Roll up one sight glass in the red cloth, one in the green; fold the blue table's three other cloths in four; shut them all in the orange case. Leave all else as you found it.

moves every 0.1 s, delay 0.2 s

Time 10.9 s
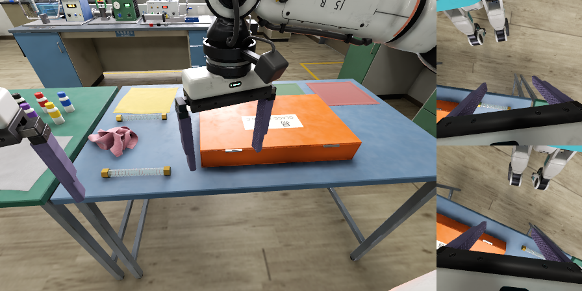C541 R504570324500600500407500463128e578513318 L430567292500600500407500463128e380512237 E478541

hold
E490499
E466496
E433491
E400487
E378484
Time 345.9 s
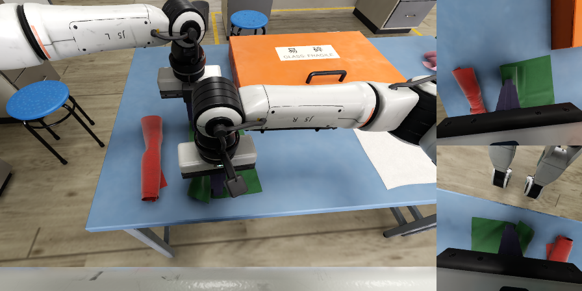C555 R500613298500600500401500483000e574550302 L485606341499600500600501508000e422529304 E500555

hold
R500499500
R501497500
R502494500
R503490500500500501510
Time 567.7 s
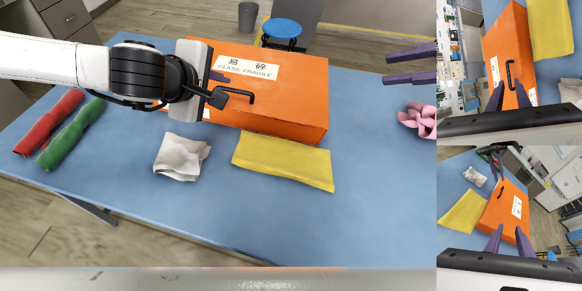C555 R585561342433555550521449583035e638532234 L504579349542563566481577439028e403521296 E500555

R502500506504501506500 L502503502
R502500509506501508500 L502504504
R503499512508502510500 L503505505
R504499513510502512500 L503505506
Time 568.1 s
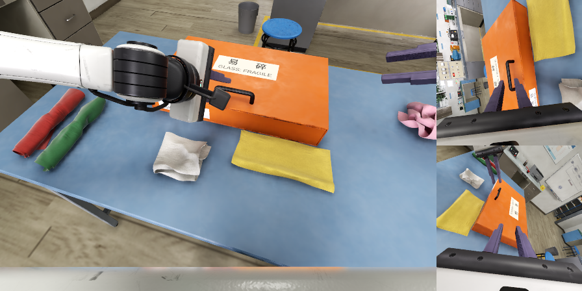C555 R586561344431548553525446581035e638532233 L505580350542563566482577439028e404522296 E500555

R506499513510502513500 L503505506
R505500513510502513500 L504506506
R505499514510503512500 L504506506
R506498514510503512500 L503505506
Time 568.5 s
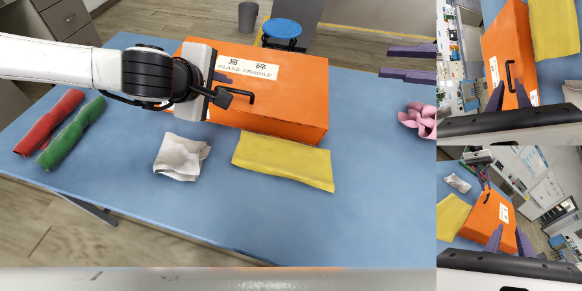C555 R588561350425527561537441572035e638533234 L506583353542563566481577439028e405523297 E500555

R506498514509502511500 L503505506
R505498515507502509500 L503506506
R503498517505502506500 L504506506
R501498519503501503500 L504505506
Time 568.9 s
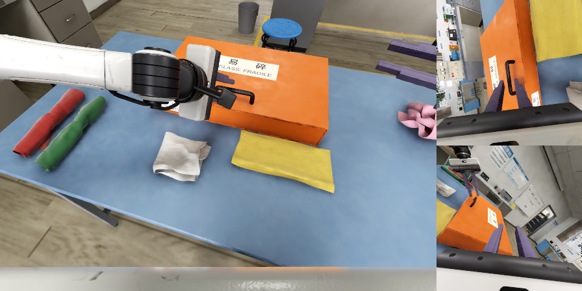C555 R590561356425506566550439562035e637537238 L507585355542563566481577439028e407525298 E500555

R501498520 L504506505
R500497520 L503506506
R500498517 L503505505
R500498514 L503504504
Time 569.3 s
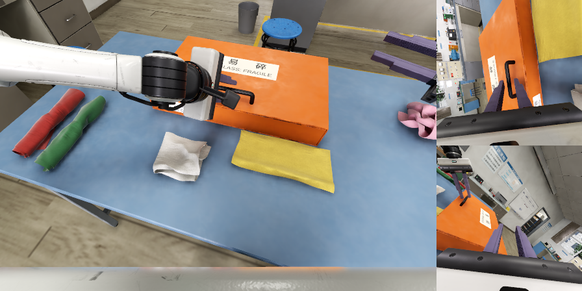C555 R591560364425500567553439559035e635543245 L509588358542563566481577439028e409527299 E500555

R500499510 L502503503
R500499507 L501501502
hold
L500500500
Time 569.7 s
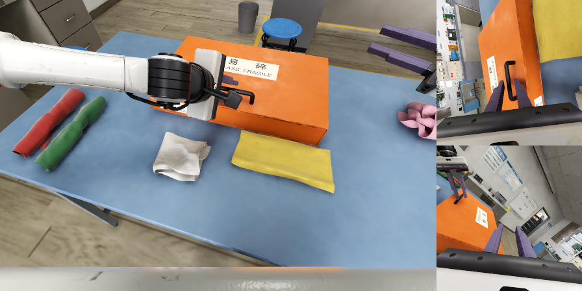C555 R591559370425500567553439560035e633546251 L510589360542563566481577439028e411528300 E500555

hold
hold
L500500500500500500492
hold
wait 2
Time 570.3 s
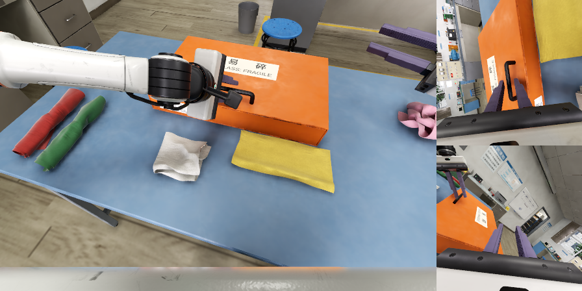C555 R591559370426500567553439559035e633546251 L510589360542563566481577439028e411528300 E500555

L500500500500500500492
hold
L500501500500500500495
hold
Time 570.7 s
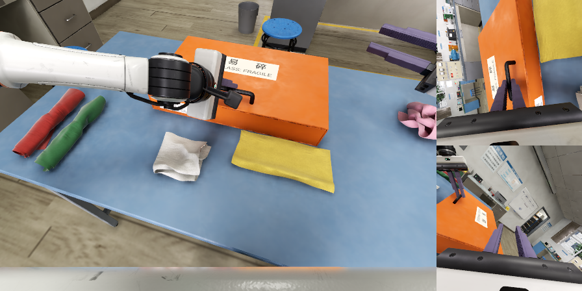C555 R591559370426500567553439559035e633546251 L510589360542563566481577439012e411528300 E500555

L500501500500500500495
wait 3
L500500500
hold
L500498500
L500497500499500500500
L501495501
L501492501
L501490501
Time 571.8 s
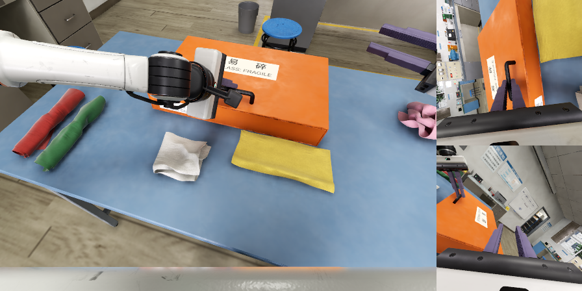C555 R591559370426500567553439559035e633546251 L510589360542563565481576438012e411528300 E500555

L501488502
L501487502
L501493501e502494500
L501495501
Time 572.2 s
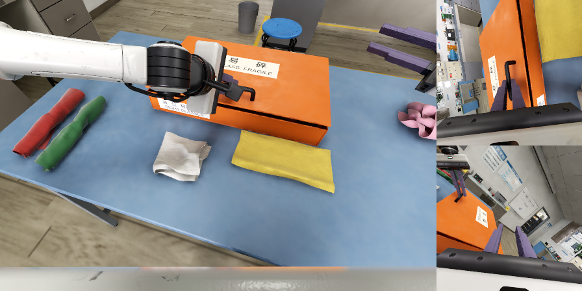C555 R591559370426500567553439559035e633546251 L510585360542563565481576438012e411526300 E500555

L501493501
L501493502
L501493502
L501492502
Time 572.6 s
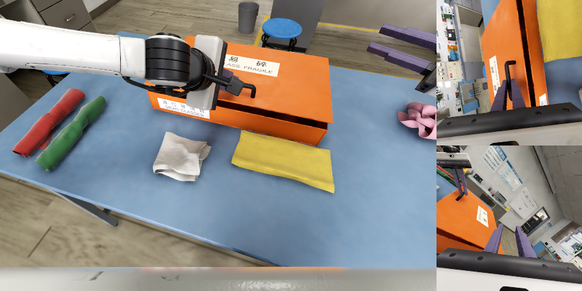C555 R591559370426500567553439559035e633546251 L510584360541564565481576438012e411523300 E500555

L501493502
L501493502
L501493502
L501493502
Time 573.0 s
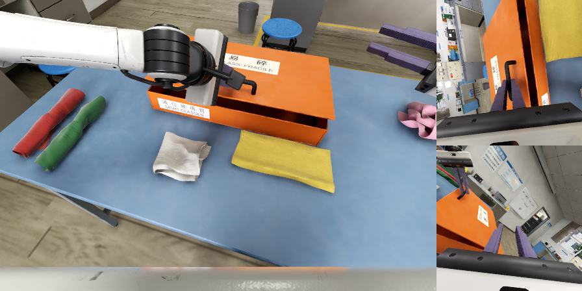C555 R591559370426500567553439559035e633546251 L511581361542564565481576438012e411522300 E500555

L501494502
L501495502
hold
hold
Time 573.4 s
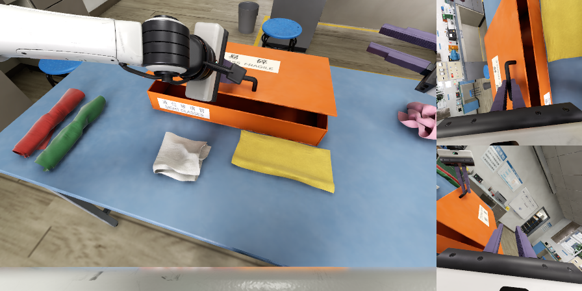C555 R591559370426500567553439559035e633546251 L511579362542564565481576438012e411521299 E500555

hold
L501496502
L501492503
L502486506500500500500
L503480508
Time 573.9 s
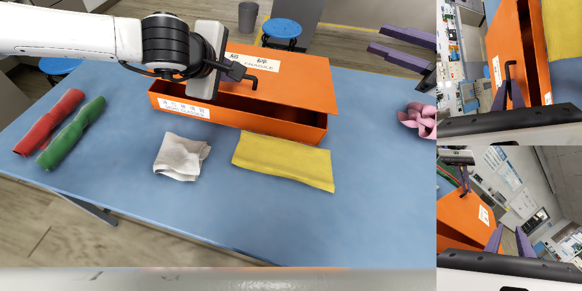C555 R591559370426500567553439559035e633546251 L511578362542564565481576438012e412520299 E500555

L504475511500500500500
L504473513500499500500
L505473514500499500500e509484499
L505474515499500500500
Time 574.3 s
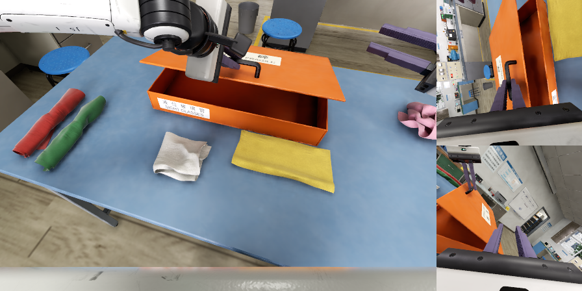C555 R591559370426500567553439559035e633546251 L512569365541565563480574436012e413516299 E500555

L505474516499500500500
L506475518499500500500
L506476519499499500500
L506477519499499500500
